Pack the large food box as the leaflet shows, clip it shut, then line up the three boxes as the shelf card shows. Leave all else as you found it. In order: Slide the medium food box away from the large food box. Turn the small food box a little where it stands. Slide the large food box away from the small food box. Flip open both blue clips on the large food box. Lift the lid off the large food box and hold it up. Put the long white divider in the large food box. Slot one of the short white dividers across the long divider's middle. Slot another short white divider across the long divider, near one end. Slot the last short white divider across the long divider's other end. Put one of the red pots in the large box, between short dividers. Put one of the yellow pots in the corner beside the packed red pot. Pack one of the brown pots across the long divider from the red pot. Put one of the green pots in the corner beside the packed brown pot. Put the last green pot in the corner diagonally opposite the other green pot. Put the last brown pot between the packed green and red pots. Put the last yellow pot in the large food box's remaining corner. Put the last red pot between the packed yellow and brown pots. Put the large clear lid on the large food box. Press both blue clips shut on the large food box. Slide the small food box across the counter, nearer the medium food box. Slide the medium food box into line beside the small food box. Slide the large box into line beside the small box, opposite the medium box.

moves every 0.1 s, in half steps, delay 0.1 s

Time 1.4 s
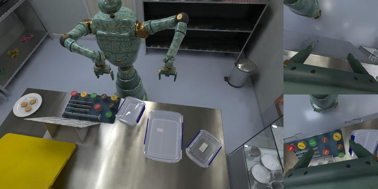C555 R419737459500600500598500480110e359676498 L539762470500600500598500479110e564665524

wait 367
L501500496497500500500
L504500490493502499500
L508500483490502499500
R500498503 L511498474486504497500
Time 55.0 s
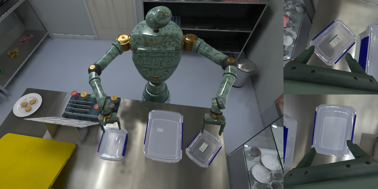C555 R436760364507593463402500480098e407706452 L597758349491587451402500518098e631698441

R501482507
L501500501
hold
hold
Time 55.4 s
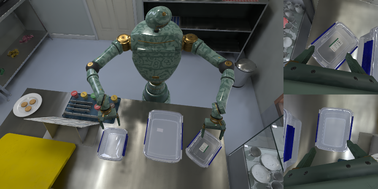C555 R436753366507593463402500480098e405702453 L597761345491587451402500518098e628700438

hold
L501500499
hold
hold
hold
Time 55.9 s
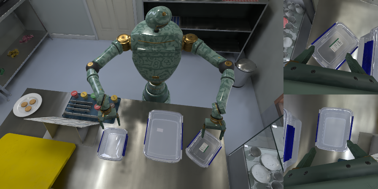C555 R436753366508593464402500480098e405702453 L597761345491586450402500517098e627700438

hold
hold
L496536499
L493570496501502501500
L494576494
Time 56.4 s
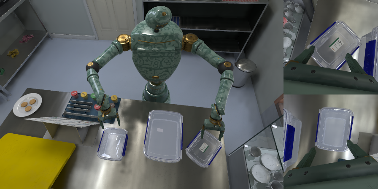C555 R436753366508593464402500480098e405702453 L596767344491587451402500518098e627701438

L499562499
L500548503
L500534503
L499520501
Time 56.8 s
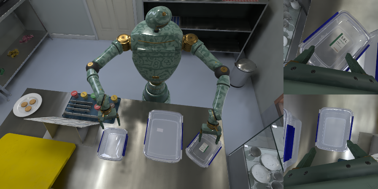C555 R437753366508593464402500480098e405702453 L596779344490587451402499518098e623709436

L500520503501498499500
L496520504503488497500
L493520507503474497500
L490520507503468497500
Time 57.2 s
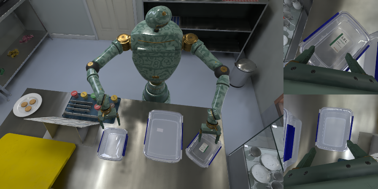C555 R437753366508593463402500480098e405702453 L595779344493586449401499513097e623709436

L490520507504466499500
L492520506504464499500
L493520507503464497500
L492520506501466499500
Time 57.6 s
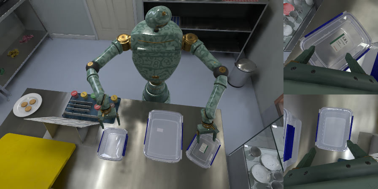C555 R436753366508593463402500480098e405702453 L593779345506586450401499488097e621708435

L492520506503466500500
L492520506503466500500e467500479
L492520506503468500500
L494520506503478500500
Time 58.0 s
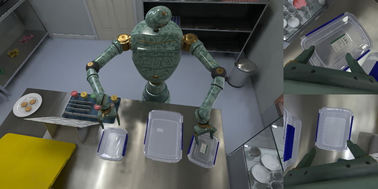C555 R436753366508593463402500480098e405702453 L591779346517586452406499465098e616707432

hold
L503520503504496501500
hold
hold
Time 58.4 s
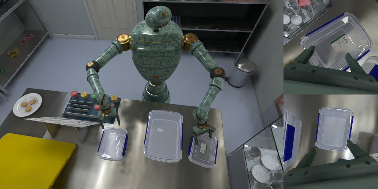C555 R436753366508593463402500480098e405702453 L590779346520586453408499460098e614707430

hold
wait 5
L497522503503486500500
L489522503503474500500
R500502497 L483522503504472501500
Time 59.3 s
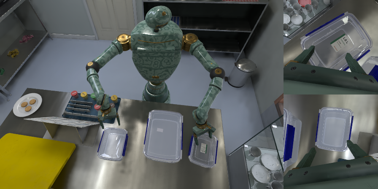C555 R436753366508593463402500480098e405702453 L590779346522586454410500457098e613707430

L484522501504476501500
L490522501
L497522503503494500500
hold
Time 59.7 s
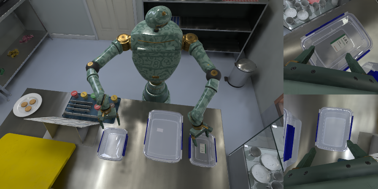C555 R436753366508593463402500480098e405702453 L587779346528586458417500444098e607707427

hold
hold
hold
hold
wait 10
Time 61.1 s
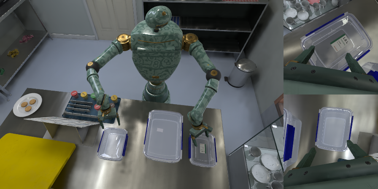C555 R436753366508593463402500480098e405702453 L587779346529586457417500444098e607707427

hold
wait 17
L503522503504498501500
hold
hold
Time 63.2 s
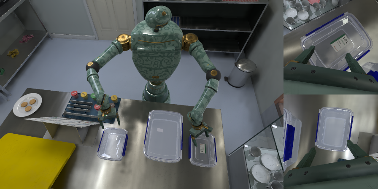C555 R436753366508593463402500480098e405702453 L587779346529586458418500443098e607707427

hold
hold
hold
hold
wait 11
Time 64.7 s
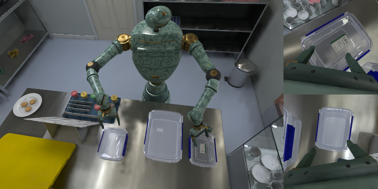C555 R436753366508593463402500480098e405702453 L587779346529586458418500443098e606707427

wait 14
L503522503
hold
hold
hold
hold
hold
hold
hold
hold
hold
hold
hold
R525492508493518476492 L503490511
R550480521486536452484 L504454521
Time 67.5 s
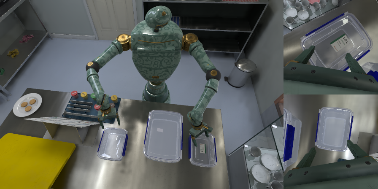C555 R436753366508593463402500480098e405702453 L586779346529586458418500443098e606707427

R552472529484540445500 L506412528503500503500
R551470531484540442492 L502398541509504506489
R548474525483536441500 L496412547526514511500
R540476517481532439500 L489434551543526520485
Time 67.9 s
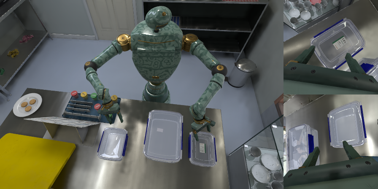C555 R447748371528580448407537506074e397710463 L587764352526588461417500444087e615697430

R527476510480524438500 L482450555552536527500
R516476507477516438500 L476460561554544528500
R504478504471508438500 L472476565534548525500
R500482503469502441497 L472498562510544527500
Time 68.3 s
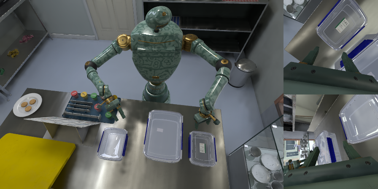C555 R454743374548553430436575513074e393720475 L584752364504599491405501469072e618690432

R507496507470506445500e504554544 L475516548489522540500
R517510514474512449500 L476528533476498555500
R534524525480518455500e519558532 L476532524471484564500
R544536535483522460500e516538521 L477528520468476569500
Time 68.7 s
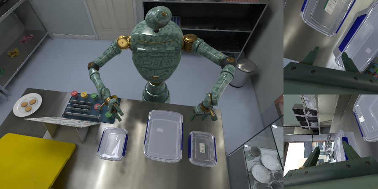C555 R456742376559514420472596496071e394733485 L578755375474596487405472487072e632697442

R553546544486524463500e527550518 L479526516466472574500
R555554544493524468500 L483524514468472572500
R550548535497516477500 L489520511473474561500
R540540525500510489500 L493516507478478548500
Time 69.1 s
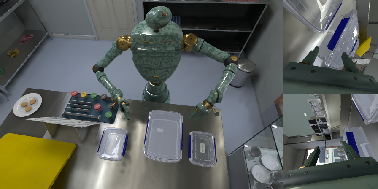C555 R467751384544491411498599489071e400744490 L573761378435564459436425483072e645710461

R535540521501506493500 L492516509480482543500
R538542521503502494500 L492520509480484540500e492578545
R543546520506500500500 L493526507482482538500e478596548
R544550518508498503500 L493528504483482537500
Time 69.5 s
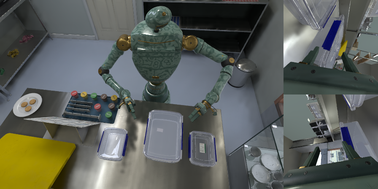C555 R475760389539489409505599490071e408753493 L571765380425533442467406489072e646723471

R548558520511496506500 L493538504483484537500
R555566524513494507500 L492552503485484535500
R545554520510494507500 L494546503489488526500
R521524510 L497520503494494511500
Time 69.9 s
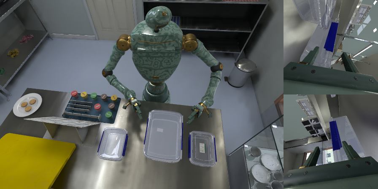C555 R487773393542498409501600498071e414758493 L569774381428505431495400497072e634748483

L499504501
hold
hold
R500500500
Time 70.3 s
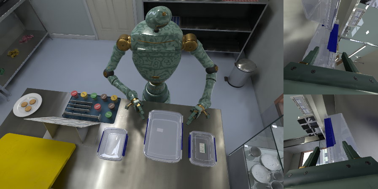C555 R489776394543500410500600500071e416759493 L569777381430500429500400500072e630753485

hold
hold
R510498482501500499500 L479494482500496500500
R520498460 L457490463500494500500
R521498450500502500500 L450490456500492500500
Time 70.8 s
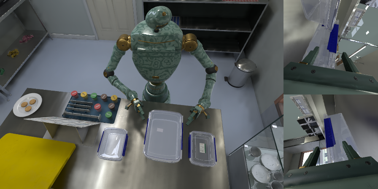C555 R490776393543500410500600500071e417760492 L567776379431500428500400500072e629754484

R521498453e529502459 L449490458499492499500
R522496457500502500500 L450490459499492499500
R521496459 L453490462500494500500
R514500472 L470494476500496500500
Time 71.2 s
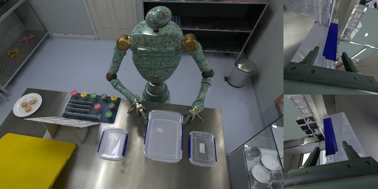C555 R495776382542500409500600500071e424760483 L556774370435500424500400500072e620758476

R508500489501500499469 L483496492500500500468
R511496500 L487496501500502503500
hold
hold
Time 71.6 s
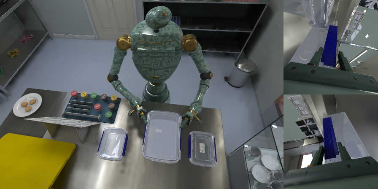C555 R495776378540500408499600500042e426760480 L553774366437501422498400501042e618758473

hold
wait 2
R511500537 L482496535
R507500569 L479498567501506504500
R505502583500498497500 L478498582501506504497
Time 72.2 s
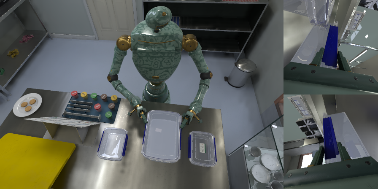C555 R495776380540500408499600500042e425761482 L553774368437501422498400501042e618759475

R503502579e475502548 L475498579501506504500
R498502574501498496497 L468498572
R492502571 L462498569501508504500
R486502568 L455498568
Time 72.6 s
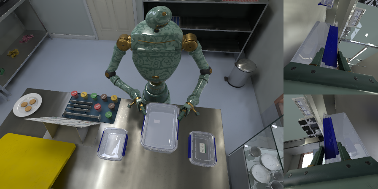C555 R493776397538500407499600500042e418761494 L551774384437501422498400501042e621761489

R481504565501496499500 L451498567
R479504564 L449500565
R482504558 L451498558501508504500
R495504537 L463498537
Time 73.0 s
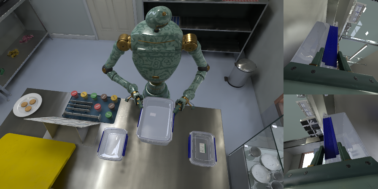C555 R486776412537500407499600500042e411758506 L544774398436500423498400501042e619763500

L477498517
hold
R513504501501496496500
hold
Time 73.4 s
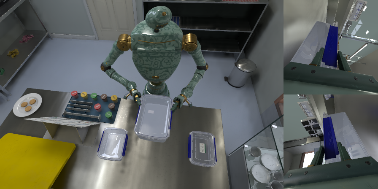C555 R484776416537500407499600500042e408756509 L542774402436500423499400501042e618764503

hold
hold
hold
hold
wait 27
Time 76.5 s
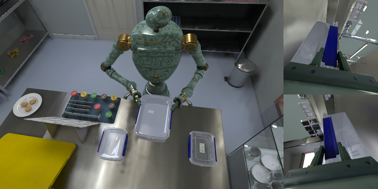C555 R484776416537500407499600500042e408756509 L542774402436500423499400501042e618763503

hold
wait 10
R501502499503494497507 L493498504501514504507
R490500496503492497490 L500498506501520504490
R491500494500494497490 L503498503501516501490
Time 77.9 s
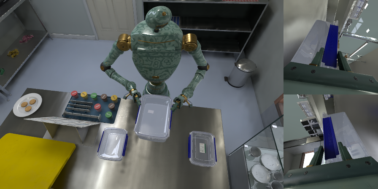C555 R483776416539501408500600501049e408756509 L541774403432500427500400501044e619763502

R496498499499498499491 L504498501500508500490
L506498503500502500490
L504498501500500500490
hold
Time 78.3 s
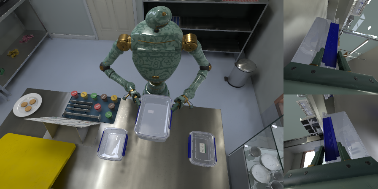C555 R483776415540500409501600500041e406755509 L541774403429500430500400500041e623761499

R496500501500500503490 L504500501500500497500
R493500501503500511500e487488493 L507500501499500487500
R492500503506500523500 L508498500497500477500
R492500503506500528500 L510498499494502472500
R492500503504500530500 L511498500496502470500
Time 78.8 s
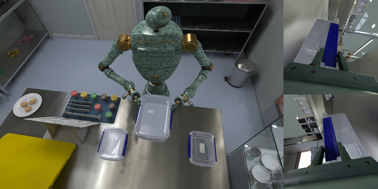C555 R482775415540506409491600503042e405753507 L542774403429506430490401502042e625759497

R492500503504500530500 L508498500496502470500
R494500503504500527500 L504498501497502475493
R500500503504500516500 L501498501499502484500
L499498501
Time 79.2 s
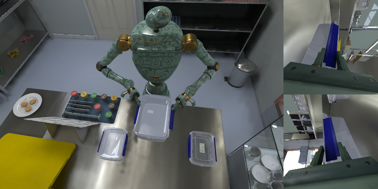C555 R480775416538517409471596506043e401749504 L544774402431517430470405506035e634751490

L497496503500500500500
L497496503
hold
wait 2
R501498501501500501510 L499494501501500501512
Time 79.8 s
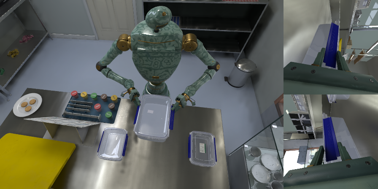C555 R480775416538517409471595506043e401749504 L544774402431518430469405506035e634750489

R500486503501500501504 L499482501
R496472501501500501507 L503470500500500500513
R496464501 L506464500
R496462501 L506464500
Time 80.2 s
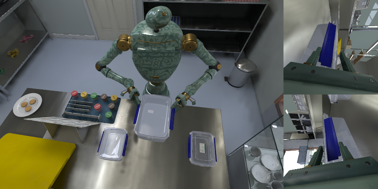C555 R480772416538518409470595507061e400747504 L544770402431518430470405506061e636748487

R496464501 L503466500
R499470501 L501472501
R499484501 L501482501
R497496500 L503494500
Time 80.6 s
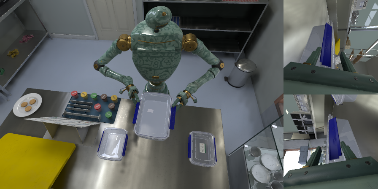C555 R479765416537519409470595507061e397744502 L545764402431518430469405506060e640743485

R493510504497500497500 L508510503500500503500
R490520513497500494494 L514522508500500506495
R496518538497500492500 L516520535500502508500
R503516565497500489494e496498544 L517516562503500511495
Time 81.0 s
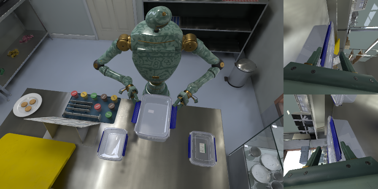C555 R478767417538517409472596506056e397744505 L547765403431517430471404505055e639744488

R506514576499500487500e496496550 L519514575503500514500
R507512572499500487500e499498547 L517512568501500513500
R504508541e500500528 L512508540
R503502511
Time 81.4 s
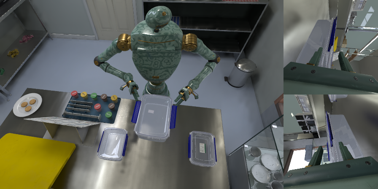C555 R479770433539512409480598505050e396743515 L551768417429512430480402504050e638747508

R501500499 L499502499499500501500
hold
L501498501
L501498501
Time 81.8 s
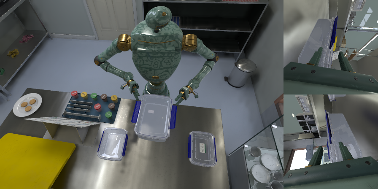C555 R479771434539512409481598505050e396744517 L552769419429511430481402504050e636748511

hold
hold
hold
R500500500499500499500
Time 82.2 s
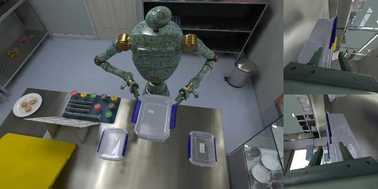C555 R479771434539512409481598505050e396744517 L552769419429511430481402504050e637747511

hold
hold
hold
hold
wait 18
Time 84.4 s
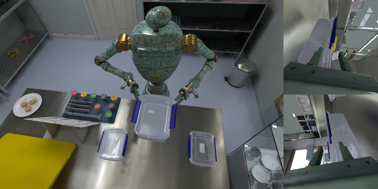C555 R479771434539511409482598504050e397744517 L552769419429511430481402504050e637747511

hold
hold
hold
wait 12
R500514500504498487490 L499514501507500513489
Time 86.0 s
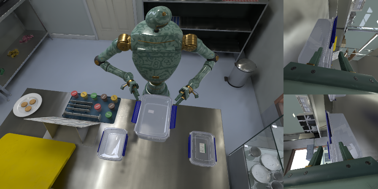C555 R479771434539511409482598504050e397744517 L552769419429511430481402504050e637747511

R503528500507498473479 L497528500516500524479
R503532500506500469500 L497534500519500527500
R503532500506500469490 L497534500517500528490
R503532500506500469500 L497534500517500528500
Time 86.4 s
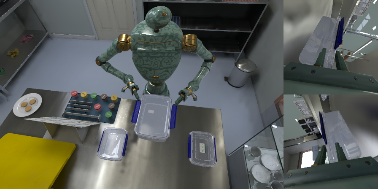C555 R480777434541507409501600508019e399746518 L551775419428506431498400493020e632751513

R503530497506500469500 L499530499517500525500
R501520487503498477500 L497520492511500520500
R500508477500500486500 L493508479504500513500
R500502458500500492500 L484502459501500507500
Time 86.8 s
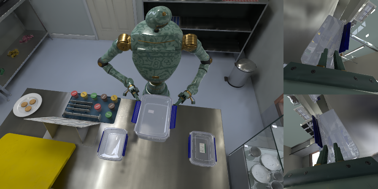C555 R480782432543500410521597510019e402750517 L551781417427501432516403483019e627756514

R501500436500500494500 L477502441501500504500
R501500428500500494500 L476502434501500504500
R501498431500500494503 L476500436501500504503
R504498450 L477500455501500504500
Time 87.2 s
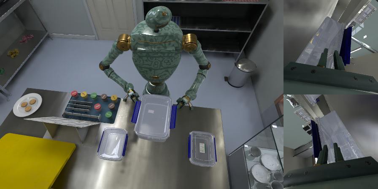C555 R480782418543497410526596509019e405754511 L545781404427497432520404482021e622761503

R507500470500500500503 L481500476
R510500484 L484500490
R510500493500500500509 L487500496501500499511
R506496497 L493498499
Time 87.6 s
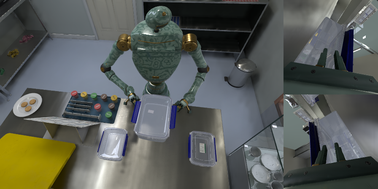C555 R481782411542496409526596509031e408756506 L542781399427497432522404482031e618763496

R507496499501500499509 L493494501500502500509
R504492499 L494490500
R506492500500498500509 L494492500500502500509
R504488499 L496488499
